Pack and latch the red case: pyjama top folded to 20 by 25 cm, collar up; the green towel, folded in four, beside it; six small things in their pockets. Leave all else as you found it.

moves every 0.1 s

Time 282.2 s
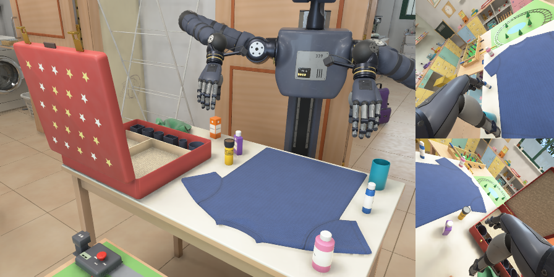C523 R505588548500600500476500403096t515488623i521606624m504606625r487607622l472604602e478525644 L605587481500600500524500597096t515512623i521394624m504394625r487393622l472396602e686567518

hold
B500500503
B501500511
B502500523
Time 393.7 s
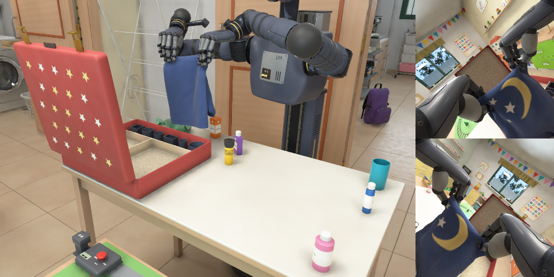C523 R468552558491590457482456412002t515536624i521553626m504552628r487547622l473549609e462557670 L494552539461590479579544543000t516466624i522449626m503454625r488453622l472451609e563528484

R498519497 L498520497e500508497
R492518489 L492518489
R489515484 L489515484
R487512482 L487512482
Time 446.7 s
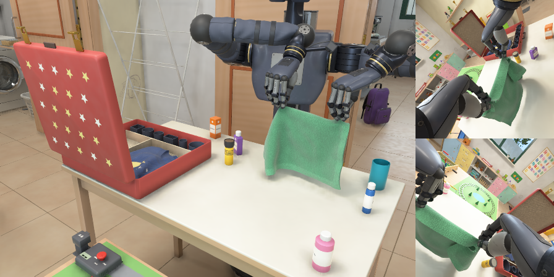C523 R554574492493599492436489424000t518539624i521552626m506552626r487547622l472549609e496525538 L587575467489599499599511509000t514461625i521448626m507447626r487453621l472451610e684549502

R491523490 L492523490
R490521488 L491521488
R489520486e494508500 L489520486
R488519484 L488519484
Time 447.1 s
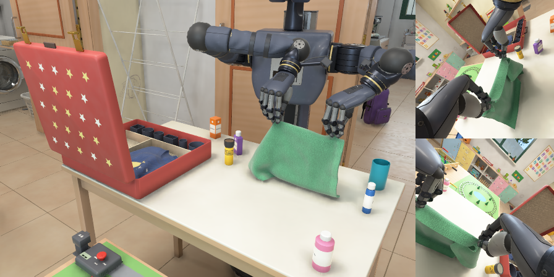C523 R550584487493599492436489424000t518539624i521552626m506552626r487547622l472549609e493530537 L583584461490599499599511509000t514461625i521448626m507447626r487453621l472451610e680550499

R487517483 L487518484
R486517484 L487517484
R487517484 L487517484
R487517484 L488517483
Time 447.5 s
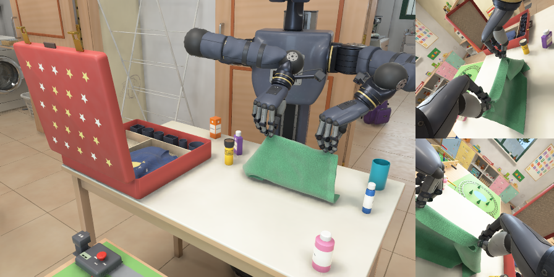C523 R544592480493599492436489424000t518539624i521552626m506552626r487547622l472549609e491535537 L577592454490599499599511509000t514461625i521448626m507447626r487453621l472451610e674553495

R488518485499501501500 L488518484499500501500
R488518485498500502500 L488518484499500502500
R488518485 L489518485500500502500
R488518485498500501500e499508499 L488518485500500502500
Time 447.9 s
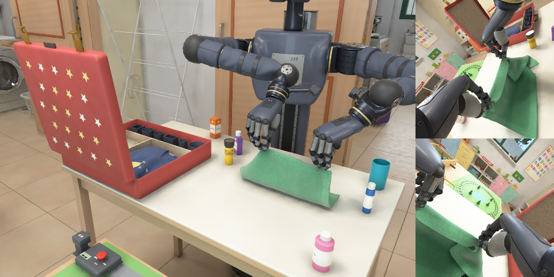C523 R539600473491599490436487424000t518539624i521552626m506552626r487547622l472549609e490540536 L572600447487599499599513508000t514461625i521448626m507447626r487453621l472451610e667557491

R488519485498500501500e499509499 L488519484499500502500
R488519485498500501500e501510498 L489519484499500503500
R488518485498500502500 L488518484
R488518485498500502500 L488518485500500502500
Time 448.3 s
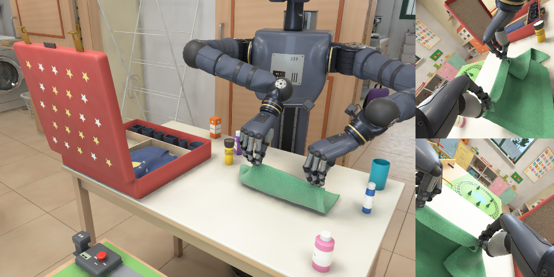C523 R533608466489599488436484425000t518539624i521552626m506552626r487547622l472549609e490544536 L567608440484599499598516508000t514461625i521448626m507447626r487453621l472451610e660562489

R488518484498500501500 L488517485e481509495
R488518484 L488518484499500502500e481507495
R488517485499500501500 L488518484e480509496
R487518485498500501500 L488518484
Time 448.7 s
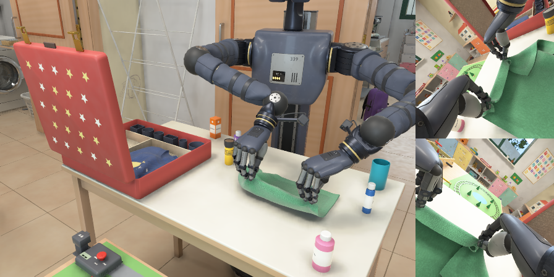C523 R528616459488598486437482425000t518539624i521552626m506552626r487547622l472549609e491549535 L562616433482598498598519508000t514461625i521448626m507447626r487453621l472451610e652567487

R488518484 L488517484500500501500
R488517484499500501500 L488517484
R490513488499500501500 L491514488499499501500
R494508493 L494509493
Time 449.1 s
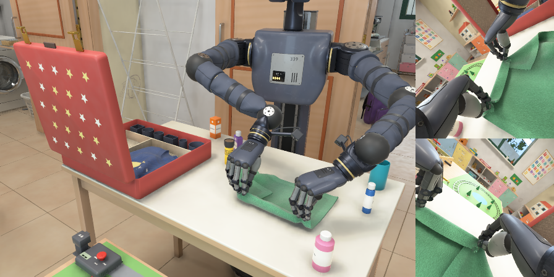C523 R523623452487598485437480425000t518539624i521552626m506552626r487547622l472549609e492555534 L557623427480598498598520508000t514461625i521448626m507447626r487453621l472451610e641571485

R498503497 L498504497500500501500
hold
hold
hold
hold
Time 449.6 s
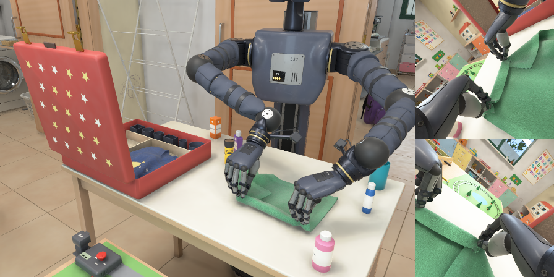C523 R523624451487598484437479425000t518539624i521552626m506552626r487547622l472549609e492555534 L556624426479598498597521508000t514461625i521448626m507447626r487453621l472451610e640572486

hold
L500499500
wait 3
R499501500t502533483i498481491m499491495r500502500l500502500
Rt499514493i499496497m498502498r499511501l498509501
Rt498490499i500513500m499512499r500521501l499521501
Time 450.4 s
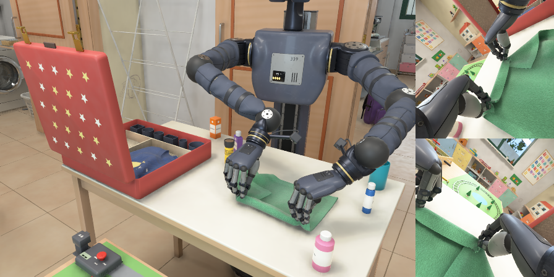C523 R522624451487598484437479425000t517540624i521553626m505551624r487550622l472551609e492556534 L556624426479598498597521508000t514461625i521448626m507447626r487453621l472451610e640572486

R500501500t498481501i500518500m499519501r499525501l500522500
R500502499t498478501i500518499m500520501r501516499
Rt499486501i500511499m500511501r501507499l501507499
R500501500t500495500i500504499m500504500l501503499
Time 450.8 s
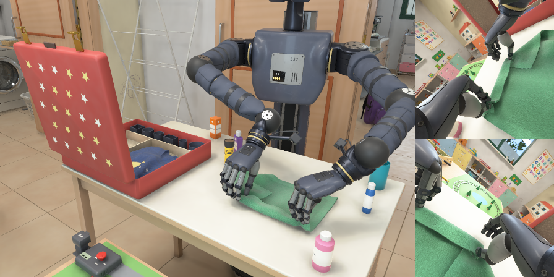C523 R522625451487598484437479425036t515522624i521572625m504572625r487573622l472573610e493556534 L556624426479598498597521508000t514461625i521448626m507447626r487453621l472451610e640572486

R500501500 L500499500
Ri500499500
hold
hold
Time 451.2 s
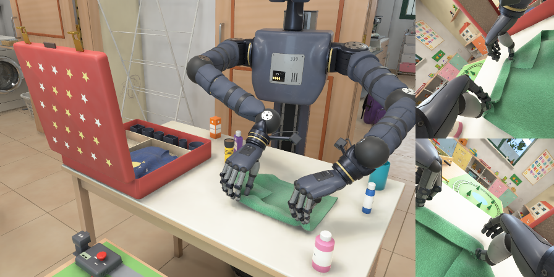C523 R522625451487598484437479425036t515521624i521572625m504573625r488573622l472574609e493556534 L556624426479598498597521508000t514461625i521448626m507447626r487453621l472451610e640572485

R500494500500501500500e502492499 L500500500
R500487500500502500500e500490500
R501480501501503499500e499490500
R503479504503504498500t500501500e500489500 Le501502500
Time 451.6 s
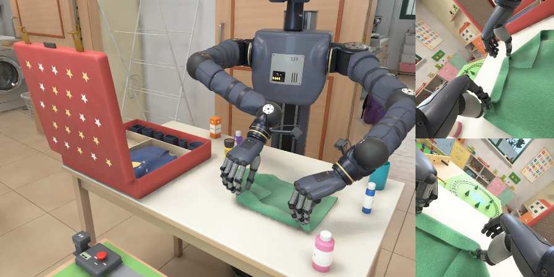C523 R523619451487598486434481427037t515521624i521572625m504573625r488573622l472574609e493553534 L556624426479598498597521508000t514461625i521448626m507447626r487453621l472451610e640572486

R509481507503505497500
R516489511503507497500
R519494512503507498500
R520497512502506498500
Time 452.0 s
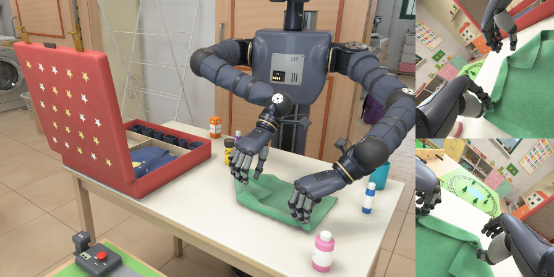C523 R529614456490599491427487433036t515522624i521572625m504573625r488573622l472574609e496550533 L556624426479598498597521508000t514461625i521448626m507447626r487453621l472451610e640572486

R520501512502505497500
R519505511503505497500
R517511509502504498500
R514516507501504499500
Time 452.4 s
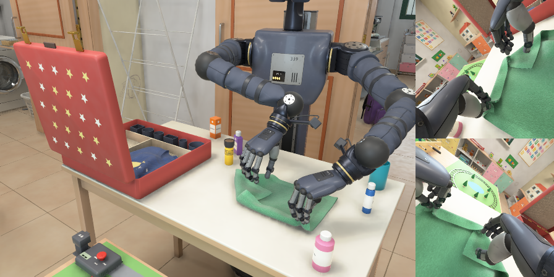C523 R537618461493600494422491438036t515522624i521572625m504573625r488573622l472574609e500552531 L556624426479598498597521508000t514461625i521448626m507447626r487453621l472451610e640572486

R509515505501503499500
R505511503
R502505502
hold
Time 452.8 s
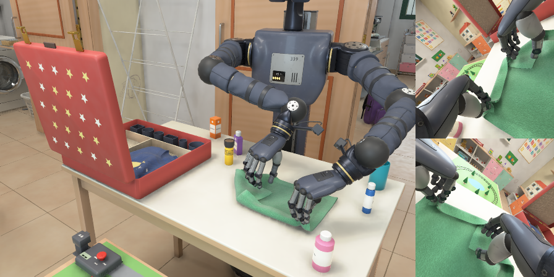C523 R539622462494600495421492439036t515522624i521572625m504573625r488573622l472574609e502556530 L556624426479598498597521508000t514461625i521448626m507447626r487453621l472451610e640572486

hold
hold
R501503500e499506501
R501505500e498511502
R501508501e500513501
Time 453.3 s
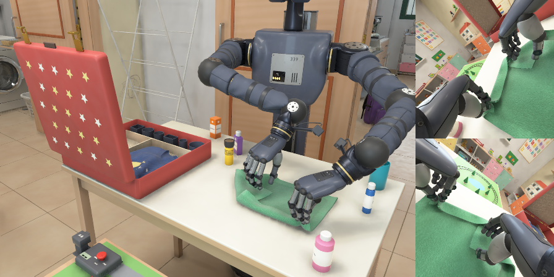C523 R540623462494600495421492439036t515522624i521572625m504573625r488573622l472574609e502558531 L556624426479598498597521508000t514461625i521448626m507447626r487453621l472451610e640572485

R501509501e499512502
R501511501501500499500e501514501
R501510501e501512501
R501508501e501511501 L500500500
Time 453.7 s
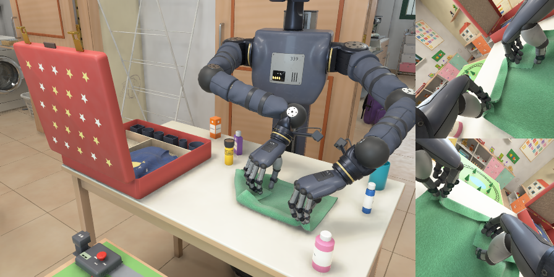C523 R540627462495600496421493439036t515522624i521572625m504573625r488573622l472574609e502563531 L556624426479598498597521508000t514461625i521448626m507447626r487453621l472451610e640572486

R501505501500499500500e500510501
hold
hold
hold
R499501500t500505500i500496500m500495500r500494500l500494500
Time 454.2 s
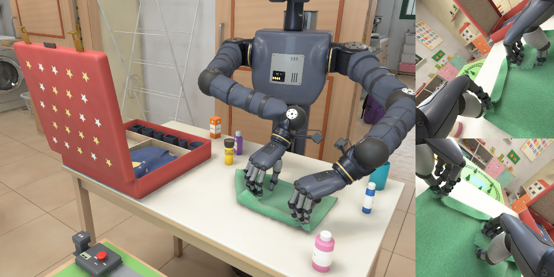C523 R540628462495600496421493439036t515522624i521572625m504573625r488573622l472574609e502566531 L556624426479598498597521508000t514461625i521448626m507447626r487453621l472451610e640572485

R499501499
R498500499m500495500
R499500499t500504500i500496500m500495500r500494500l500495500
R498500499t500504500m500495500r500494500l500495500
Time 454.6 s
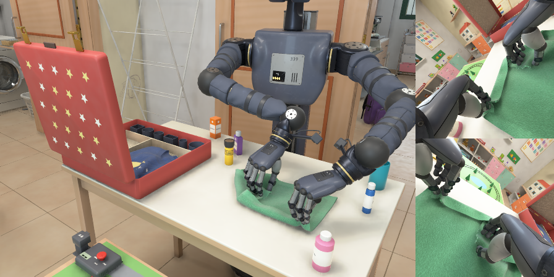C523 R540628462495600496421493439027t515526624i521568625m504568625r488567622l472569609e502566532 L556624426479598498597521508000t514461625i521448626m507447626r487453621l472451610e640572486

R498500499t500504500i500496500m500495500r500494500
R498500499t500504500i500496500m500495500r500494500l500496500
R499500499t500504500i500496500m500495500r500494500l500496500
R499500499t499504500i500496500m500495500r500494500l500496500
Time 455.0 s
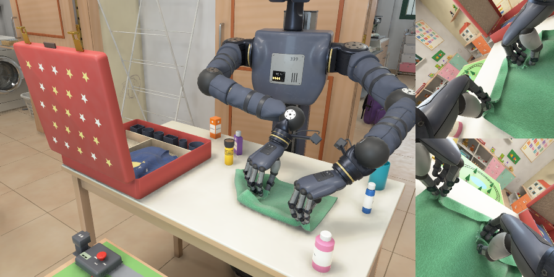C523 R539628461495600496421493439016t516531624i521563625m504561626r488558622l472562609e502566532 L556624426479598498597521508000t514461625i521448626m507447626r487453621l472451610e640572486

R499500499t499504500i500496500m500494500r500494500l500495500
R498500499t500505500i500496500m500494500r500494500l500496500
R498501499t500505500i500496500m500494500r500494500l500496500
Rt500505500i500496500m500494499r500494499l500495500
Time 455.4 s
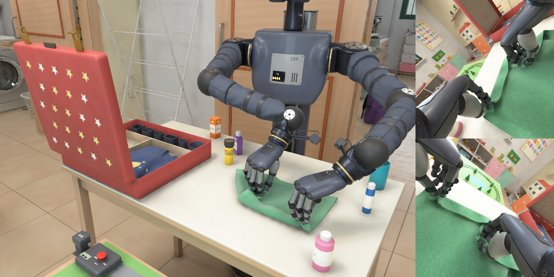C523 R538628461495600496421493439006t515536625i521558625m504555626r488551622l472557609e502566532 L556624426479598498597521508000t514461625i521448626m507447626r487453621l472451610e640572486

Rt500505500i500496500m500494499
R500500500t500506499i500495500m500493499l501495500
Rt500508499i500494500r500499500l501495500
Rt500506499i500494499m500498499
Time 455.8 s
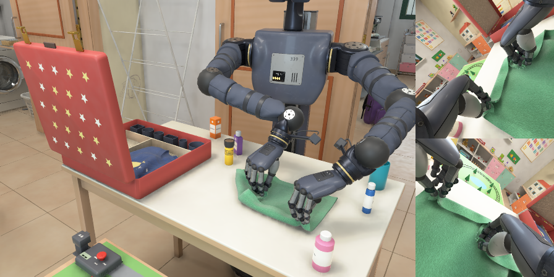C523 R538628461495600496421493439002t515536626i521555626m503552627r488547621l472551609e502566532 L556624426479598498597521508000t514461625i521448626m507447626r487453621l472451610e640572486

Rt500504499i500493499
Rt501506498m501497498
Rt502520493i499490496m501493497
Rt504535485i498483492m501489495
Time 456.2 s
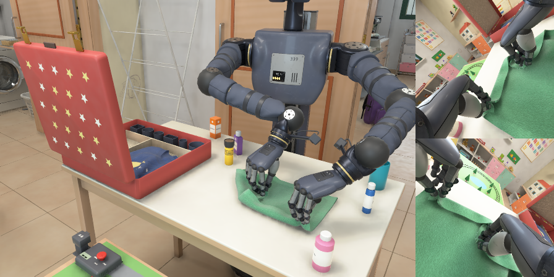C523 R538628461495600496421493439001t515536626i522552626m504551626r488547622l473549609e502566532 L556624426479598498597521508000t514461625i521448626m507447626r487453621l472451610e640572486

Rt506544476i497478488m501487493
Ri497478489
R499500500 L500499500
R498493501500497500500m499486493 L501497501500500498500
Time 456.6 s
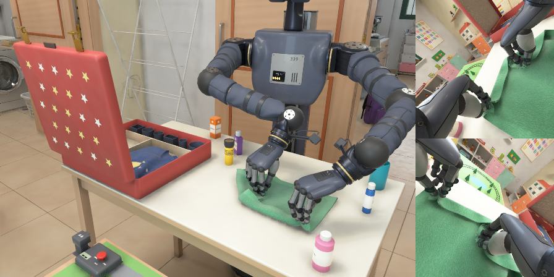C523 R538628461495600496421493439000t515539625i522553626m507551626r488547622l473549609e502566532 L556624426479598498597521508000t514461625i521448626m507447626r487453621l472451610e640572485

R496485502500493500500t505541477 L502493502500500496500
R494477503499488500500 L503488504500500494500
R492472505499485500500 L504484506500500493500
R491472507500484500500t506541477i497477489 L505482507500501495500
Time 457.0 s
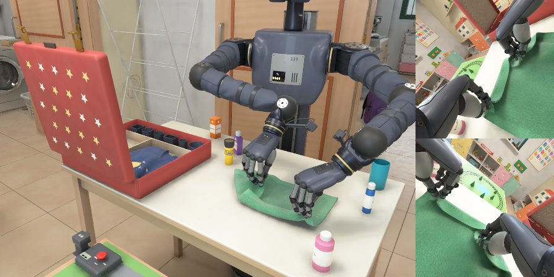C523 R536619462495600495432493427000t514540625i522553626m502550626r488547622l473549609e493561534 L558619427487599498599513508000t514461625i521448626m507447626r487453621l472451610e641568485

R491474508500484500500e472481513 L507481508500502497500e510485499
R490477510500483500500i497477489e472482515 L510481510e516485500
R489479512500483500500e472486517 L510479511500502500500
R489481514500483500500e471489519 L511478512501502500500
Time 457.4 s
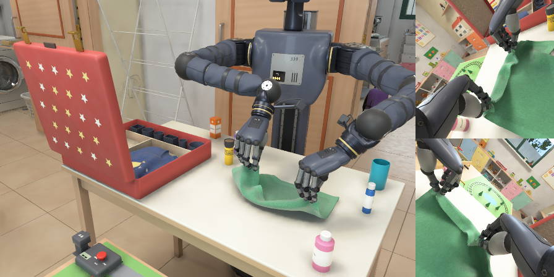C523 R532609466496600494452493412000t514540625i521553626m502550626r488547622l473549609e481553541 L562611431490599498599510506000t514461625i521448626m507447626r487453621l472451610e647562485

R489481514500483500500 L512477513501502500500
R490481514501484499500 L512477513500503500500
R492480514500484499500 L512477513
R494479513500483500500 L512476513500502500500
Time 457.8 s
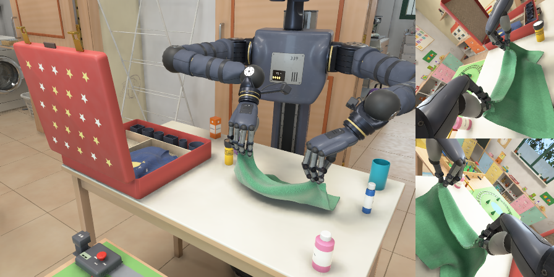C523 R527601472499600493475493403000t514540625i521553626m502550626r488547622l473549609e470549550 L567601437490599499599510502000t514461625i521448626m507447626r487453621l472451610e655557486

R496478513500483500500 L513476514500502500500
R499476514499484500500e485486519 L513476515501502500500
R502476516499485500500 L513476515501502500500
R504476518499486500500 L513476515500502500500e515489505
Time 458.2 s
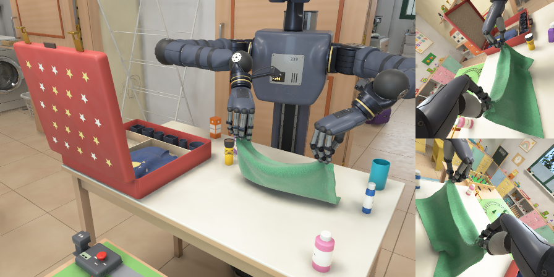C523 R527591479500600491500491400000t514541625i521553626m502550626r488547622l473549609e463544558 L572591443490599500599510500000t514461625i521448626m507447626r487453621l472451610e663554489

R505475518499486499500 L513475514500502500500
R505475518499485500500 L512475514500502500500
R506475517499485500500 L511475513500502500500
R506474515500486500500 L510473512
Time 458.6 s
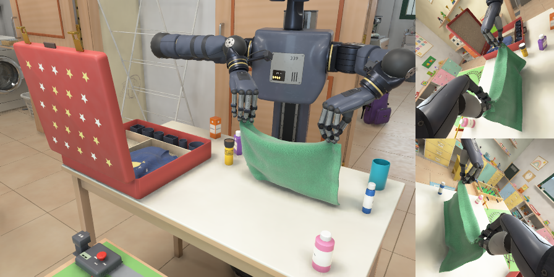C523 R529580486502599490521489403000t515541625i521554626m502550626r488547622l473549609e459540564 L577580449489599499599511497000t514461625i521448626m507447626r487453621l472451610e668550492

R505473514500486500500 L510472511501501500500
R505471512500486500500 L510472510
R504473511500487499500 L509473508e505486504
R503479508501490499500 L506479506e503488503
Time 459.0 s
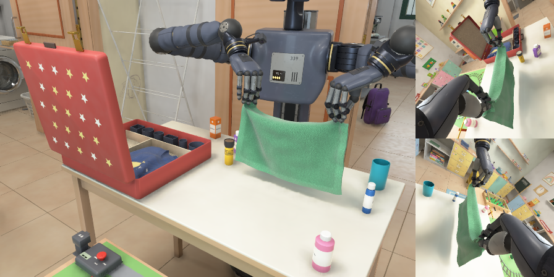C523 R531568492504599490541489409000t515541625i521554626m502550626r488547622l473549609e457537568 L582568454489599500599511496000t514461625i521448626m507447626r487453621l472451610e672545494

R503486506501494500500 L504486504e501495501
R502492502500497500500 L501493502
hold
L500500500
